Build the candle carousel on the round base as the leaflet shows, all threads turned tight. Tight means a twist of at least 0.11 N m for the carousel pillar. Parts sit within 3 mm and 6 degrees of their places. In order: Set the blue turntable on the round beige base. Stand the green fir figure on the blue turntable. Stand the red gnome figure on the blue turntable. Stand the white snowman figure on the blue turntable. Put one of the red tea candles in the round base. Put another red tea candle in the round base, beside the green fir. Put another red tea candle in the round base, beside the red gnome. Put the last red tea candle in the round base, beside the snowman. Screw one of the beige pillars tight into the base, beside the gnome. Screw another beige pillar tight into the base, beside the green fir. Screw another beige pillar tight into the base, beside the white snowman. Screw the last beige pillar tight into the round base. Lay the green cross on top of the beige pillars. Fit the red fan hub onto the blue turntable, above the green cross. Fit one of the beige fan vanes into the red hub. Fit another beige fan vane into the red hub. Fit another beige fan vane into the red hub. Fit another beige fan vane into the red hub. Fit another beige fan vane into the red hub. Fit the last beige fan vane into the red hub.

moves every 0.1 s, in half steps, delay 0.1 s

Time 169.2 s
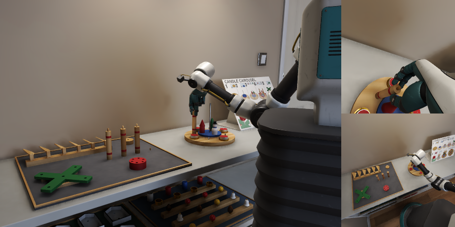C512 R529566570502600499474501597018t515530624i524563626m506564625r490541556l478542551e590555503

R498496496498382502500i500501500r500500503
R500496496496384502500r500499503l500500503
R502496496496386502500m501501501r500497504l500499504
R502496498496390502500i499500500r500499505l500499503
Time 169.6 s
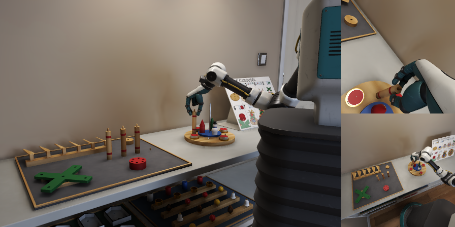C512 R529566570502600500412502548019t515530624i524564626m506563625r490541559l478541553e611549518

R500496498496392502500t500505500i499494500m500496500r500500506l501498505
R498494498496394502500m500495500
R498494498498408502500t500505500i500499500m500499500
R500494498498474502500t500501499i500497499m500499499
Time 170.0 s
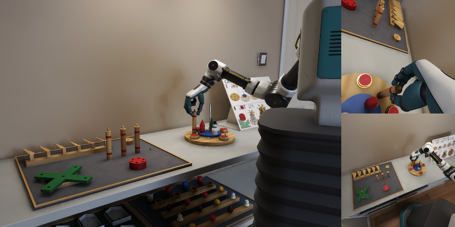C512 R529567570502600500403502478014t515532625i524561626m506562626r490540566l479539559e611539528

R502494496500548502500t500506498i499495498m500497498r500501499l500500499
R504496496502594500500t500510497i499493498m500495498r500500497l500500497
R502494496502604500500i499495499l501500497
R500496496502608500500t502508498r500500497
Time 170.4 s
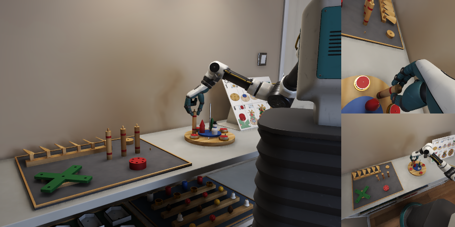C512 R529566570502600500400502499013t514534624i524561626m506562625r490540565l479539558e614540527

R498496496502612500500i499494498r500500497l501501498
R500496496502616500500r500500497l500501498
R500496496502616500500r500500497l500500498
R500496498502618498500r500500497l500500498
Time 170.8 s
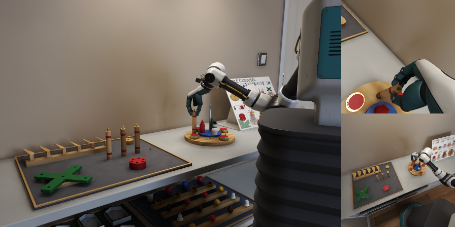C512 R529567569501600499434501575012t515534624i524561626m507562625r490540561l479540555e608551515

R500496498502620496500
R500496496502624496500
R500496496502624496500r500501498l500501498
R500494496504594498500t501506498i499497499m500498499r500501499l500501499
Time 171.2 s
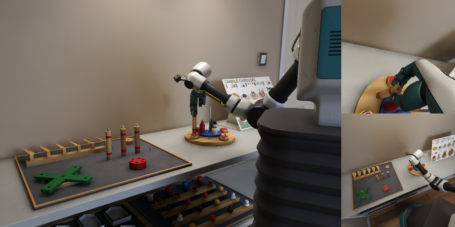C512 R529567569500600499510501599012t515533624i524560626m507561625r491540558l479540553e586554502

R500494496502510498500t500501500i500499500m500499500r500500501l500500501
R502494498500430498500t500498500i500502500m500501500r500499501l500499501
R504496498498388500500t500497500i500503500m500503500
R504496498498378502500
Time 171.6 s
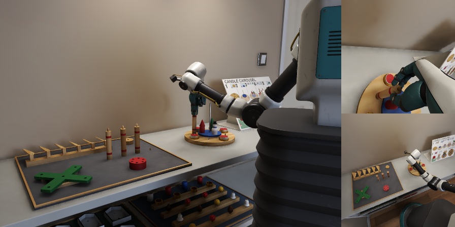C512 R529566570502600499507500600016t515531625i524562626m507562625r491540559l478540553e581553501

R502496496498378502500t500499500
R500496496500380502500i500501500r500500501l501500501
R498496496498382502500r500500502
R500496496498382502500l500500502
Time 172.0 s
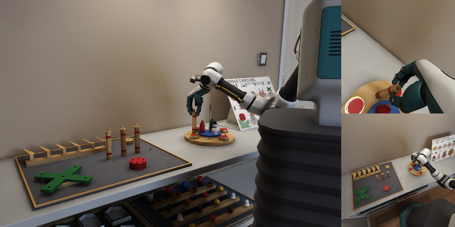C512 R529567570502600500432501574020t515530624i524564626m507564625r491540559l479540553e603554511

R500494496496386502500r500500502
R500494496496390502500t500503500i499497500m500498500r499501506l500499506
R500494498496394502500t500506500i499494500m500495500
R498494498498394502500i500494500m500499500
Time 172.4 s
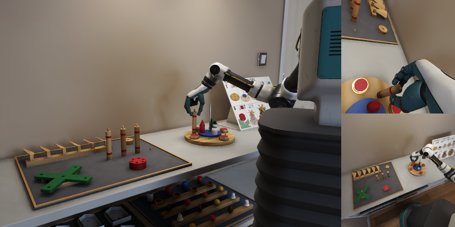C512 R529566570503600500400503506017t515531625i524563626m507564625r490540564l479539558e614542526

R500494498498410502500t500505500i500499500m500501500r500500501
R500494496498448504500t500504499i499496499m500497499
R500494496498482502500t500508497i499495498m500495498r500500497l500501498
Rt500510496i499494497l501500497
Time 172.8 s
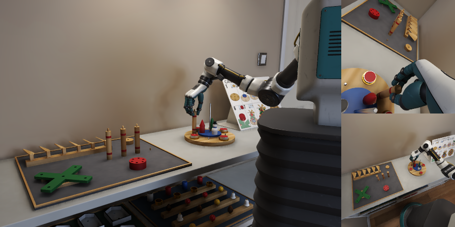C512 R529566570501600500409501458014t516533625i524561626m507563625r490540566l479539560e606536530

Rt500507498i499496499m500497499r500500497l501500497
R500494498500506500500r500500497l501500497
R500494498502538500500
R502496498502576500500i500497499r500500497l500500498
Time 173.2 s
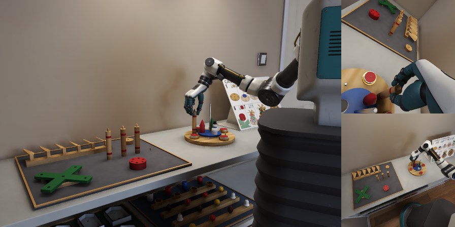C512 R529566570502600499408501460013t516533625i524560626m507562625r490540562l479539556e605536530

R502496496502600500500
R502496498502604500500t500507498r500501498l500501498
R500496496502608500500t500508497i499496498m499495498r500501498
R500496498502610500500i499495498
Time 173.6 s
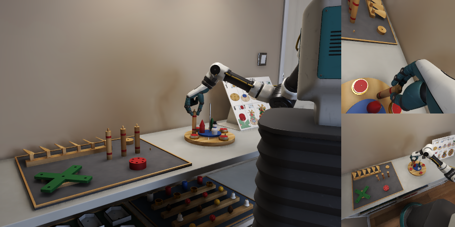C512 R529566569502600500403502525013t515534624i524560626m507563626r490541559l479540554e615542526

R500496498502614500500r500501498l500501498
R500496498502616498500t501508498
R500496498502618498500
R500496498502620498500r499501499l500501499
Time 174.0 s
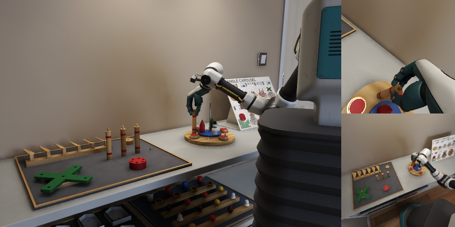C512 R529566569501600499448501586012t515534624i525560625m506562625r490542557l478541552e604553512

R502496496502622496500
R502496496502622496500
R502494496502600496500t501506498i499497499m500497499
R504494496502520498500t500501500i499499500m500499500
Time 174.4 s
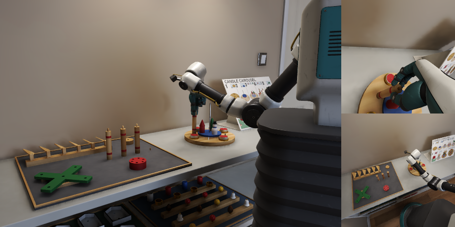C512 R528566569500600499527501596012t515535624i525560625m506562625r489542556l478542551e581552501

R506496498500436498500t500498500i500501500m500501500
R506496498500388500500t499496500i500503500m500503500
R504496498500378500500
R500496498498380500500m500501500
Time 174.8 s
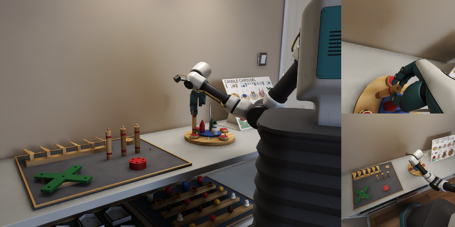C512 R529566569502600500488500599017t515531624i525563626m506564626r489542556l478542551e586554502

R498496498498380500500
R498496496498382502500
R500496494498380502500t500499500r500500502l500499502
R502494496496384502500i499500500
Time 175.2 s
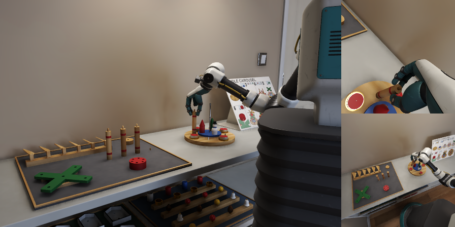C512 R529567570503600500421502561019t514530624i525564626m506565626r489542556l478542551e607552515

R502494498496388502500t501501500i499498500m500498500r501498506l501498506
R500494498496392504500t501504500i499494500m500495500r501498508l501498507
R498494498496394504500m500499500r500499507
R498492496498422504500t500504500i500499499
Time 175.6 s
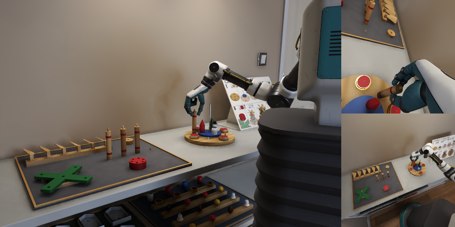C512 R529567570503600500401503490015t515532624i524562626m506563626r490540564l479539558e613541527

R500492496500496502500t500499500i500497499m500498499
R502494496502566500500t500505498i500496499m500495498r500500499
R504494496502600500500t500508497i499494499m500494498r500500497l501500497
R502496496502606502500t501509497
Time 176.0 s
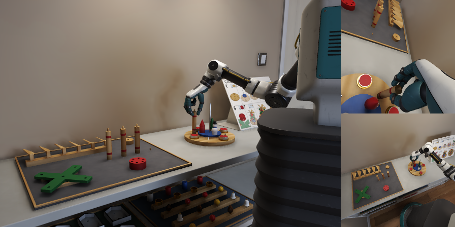C512 R529566570503600500400502496013t515533624i524559626m506562625r490540565l479539559e612539528

R500496498502610502500t501507498i498494498m500494498r500500497
R498496498502612500500r500500497l501500498
R500496496502614500500l501500498
R500496496502616498500r500500497l500500498
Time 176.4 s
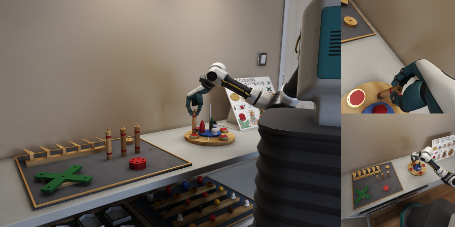C512 R529566570501600499424501565012t515534624i524559626m506562626r490540562l479539556e611549518

R502496496502618498500l500500498
R502496496502622498500r500501497l500500498
R502496496502622496500
R502496496502622496500t500506499r500501498l500501498
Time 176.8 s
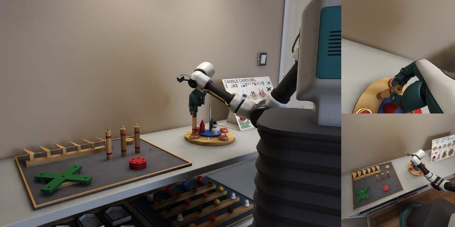C512 R528566570500600499495501600012t516534624i524560626m506562626r490541558l479539553e590555503

R502496496502572496500t500503499i499497499m500497499r500500499l500501500
R504496496500486498500t500501500i500501500m500501500r500499501l500500501
R506496496498412500500t500498500i500502500m500503500
R506496498498382500500t500498500i500503500m500503500
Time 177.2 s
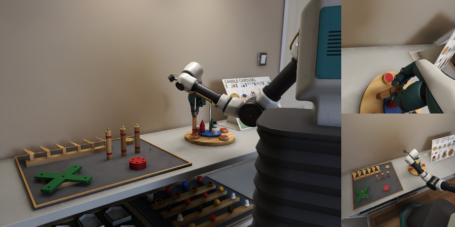C512 R528566569501600499529500596013t516533624i524560626m506562626r490541558l479540553e578551500

R504496498500378500500i500501500
R500496498500378500500
R498496496498380500500
R498496496498380502500t500501500
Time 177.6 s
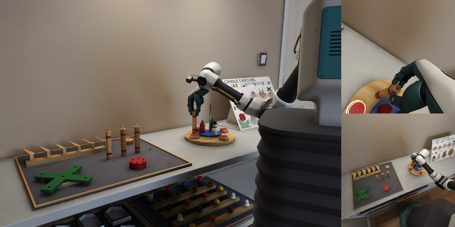C512 R529566570502600500444501583018t516531624i524563626m506565626r490540559l478539553e599555508

R500496496496382502500
R500494496496386502500
R500494498496390502500t499503500i500493499m500494499r500500507l500500506
R498494498498392504500i500497499
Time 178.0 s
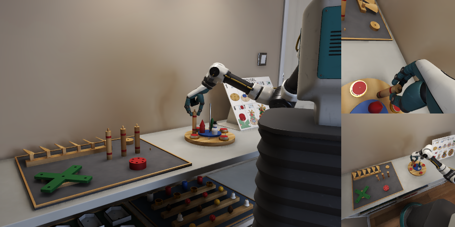C512 R529567570503600500402503519017t516532624i524563626m506565626r490540559l478539554e614544524

R498494498498392504500t499503501m500494500
R500492498498420504500t500503499i499497499m500500499
R500492496498460502500t500507498i498494499m500499499r500501498l501500498
Rt500508497r500500497
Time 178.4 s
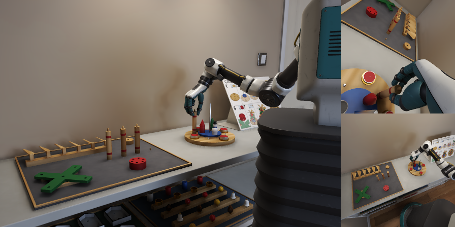C512 R529567570502600500408502462014t516532625i524561625m506561626r490540566l478539559e606537530

Ri499495499l501500497
Rt500507498r500500497l500500498
R500494498500512500500m500498499r500500497l500500498
R500496498500548500500r500500497l500500498
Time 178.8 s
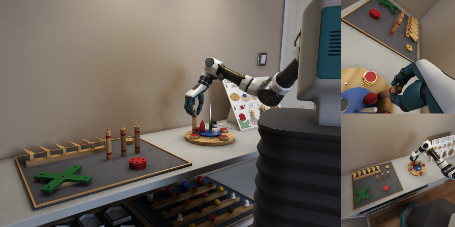C512 R529566570502600500409501458013t516533624i524560626m506562625r490540562l479539556e605536530

R502496496502584500500
R502494496502602500500r499501498l500501498
R500496496502606500500t501508498
R498496498502610500500i499495498m500496499
